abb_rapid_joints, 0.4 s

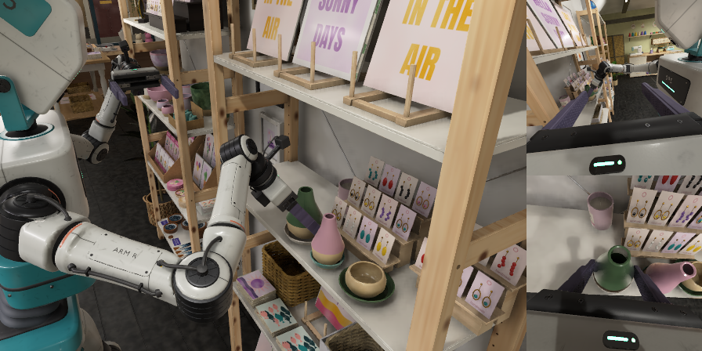R joints 74 47 -61 108 -129 89 57, 597 -241 50, 62 -5 -79, -8 -100 0, 90. L joints 41 45 9 112 -51 87 -25, 365 170 285, 3 -99 -14, -100 -4 3, 128. Torso joints 381. Camera 132 -918 582, 41 79 -45, 88 -47 -2
T_ROB_R: MoveAbsJ [73.5,47.2,-61.4,108.3,-128.9,88.6,56.8], vmax, fine, tool0;
T_ROB_R: g_MoveTo 89.6;
T_ROB_L: MoveAbsJ [41.4,44.9,8.5,112.0,-50.5,86.7,-24.5], vmax, fine, tool0;
T_ROB_L: g_MoveTo 128.0;
Set_torso [380.9];

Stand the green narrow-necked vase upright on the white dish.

T_ROB_R: MoveAbsJ [73.1,47.3,-61.5,108.4,-129.3,88.2,57.1], vmax, fine, tool0;
T_ROB_R: g_MoveTo 68.4;
T_ROB_L: MoveAbsJ [41.4,44.9,8.6,112.0,-50.5,86.7,-24.5], vmax, fine, tool0;
